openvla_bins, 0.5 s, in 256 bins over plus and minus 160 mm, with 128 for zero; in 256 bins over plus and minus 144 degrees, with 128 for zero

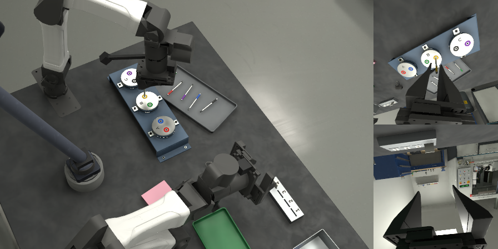R 187 124 1333, 79 -29 53, -57 -67 48, 75. L -124 -112 1478, -3 53 85, 14 -84 53, 20. Camera 1306, 5 -54 -84

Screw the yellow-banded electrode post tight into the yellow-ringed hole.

128 128 128 128 128 128 255 132 129 128 130 100 83 67
